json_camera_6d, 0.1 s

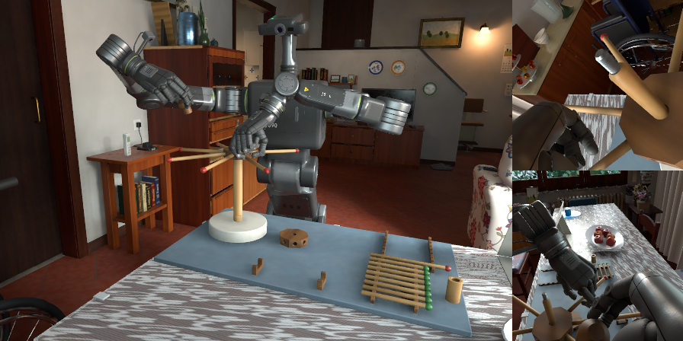R -202 -190 1015, 51 65 56, 67 11 -74, 30, tips 15 25 124, 23 70 125, 6 69 125, -10 43 56, -22 42 51. L -20 -28 1002, 2 99 16, 92 -8 39, 8, tips 17 -31 106, 18 -64 108, 6 -43 73, -10 -40 65, -21 -38 58. Base. Camera 476, 1 -97 -24
{"right": {"position": [-0.202, -0.190, 1.015], "rotation": [0.543, -0.749, 0.378, 0.665, 0.110, -0.738], "gripper": 0.030, "thumb": [0.015, 0.025, 0.124], "index": [0.023, 0.070, 0.125], "middle": [0.006, 0.069, 0.125], "ring": [-0.010, 0.043, 0.056], "little": [-0.022, 0.042, 0.051]}, "left": {"position": [-0.020, -0.028, 1.002], "rotation": [-0.395, -0.142, 0.907, 0.918, -0.081, 0.387], "gripper": 0.008, "thumb": [0.017, -0.031, 0.106], "index": [0.018, -0.064, 0.108], "middle": [0.006, -0.043, 0.073], "ring": [-0.010, -0.040, 0.065], "little": [-0.021, -0.038, 0.058]}, "base": [0.000, 0.000, 0.000]}

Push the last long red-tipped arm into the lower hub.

{"right": {"position": [-0.203, -0.190, 1.015], "rotation": [0.544, -0.748, 0.379, 0.665, 0.110, -0.738], "gripper": 0.015, "thumb": [0.015, 0.037, 0.122], "index": [0.022, 0.065, 0.124], "middle": [0.006, 0.063, 0.122], "ring": [-0.010, 0.043, 0.056], "little": [-0.022, 0.042, 0.051]}, "left": {"position": [-0.003, -0.050, 0.993], "rotation": [-0.398, -0.128, 0.909, 0.918, -0.051, 0.394], "gripper": 0.007, "thumb": [0.017, -0.031, 0.107], "index": [0.017, -0.063, 0.108], "middle": [0.006, -0.043, 0.074], "ring": [-0.010, -0.040, 0.066], "little": [-0.020, -0.038, 0.059]}, "base": [0.000, 0.000, 0.000]}
